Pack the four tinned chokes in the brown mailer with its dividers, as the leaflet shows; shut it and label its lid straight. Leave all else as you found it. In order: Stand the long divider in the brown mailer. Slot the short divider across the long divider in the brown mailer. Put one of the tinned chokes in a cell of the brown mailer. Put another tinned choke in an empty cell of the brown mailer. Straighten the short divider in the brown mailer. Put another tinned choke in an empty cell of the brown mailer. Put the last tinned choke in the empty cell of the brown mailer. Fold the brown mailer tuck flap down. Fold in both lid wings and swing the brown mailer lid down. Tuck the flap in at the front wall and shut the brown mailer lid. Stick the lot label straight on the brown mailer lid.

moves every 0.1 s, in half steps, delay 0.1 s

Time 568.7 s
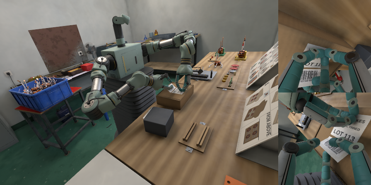C527 R532592442577545546470588463024t500481647i517510647m481509647e427584384 L551600429479591465541476412000t500508645i505496645m492496647e583538517

Rm502499499
Rm503502500
hold
hold
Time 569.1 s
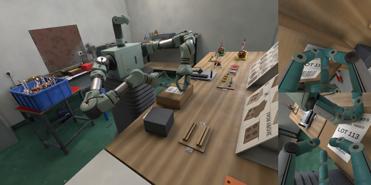C527 R531591443577545546470588463022t500481647i517510647m483509647e427584384 L551600429479591465541476412000t500508645i505496645m492496646e583538517

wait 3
R501498502
hold
hold
R479484479499504510500t500492500i507504500m493504500 L494504507
R457472454498508520500t500486500i512507500m488507500 L486502511
R436456427496512528500 L478500516500502500500
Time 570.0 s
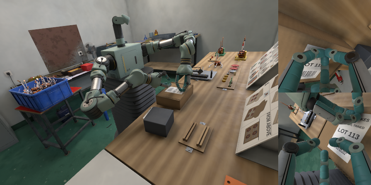C527 R529590440576548544466587464035t500474647i522512647m478512647e425581383 L551600429479591465541476412000t500509645i506497645m493497646e583538517

R423450416495516532500 L470500522t500498499
R416446410494518534500 L467500528m504500498
R415446408494520536500 L464502529
R415446408494520536500 L466502530
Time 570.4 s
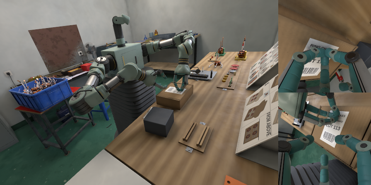C527 R517583426570562536449578465050t500467647i528516647m472516647e414568380 L546600432479591465541476412000t500509645i506497645m493496646e583538518

R415448408492520535500 L469502526
R418448411492520533500 L477502520
R425452417493520531500 L485502514
R446464442 Li499498500
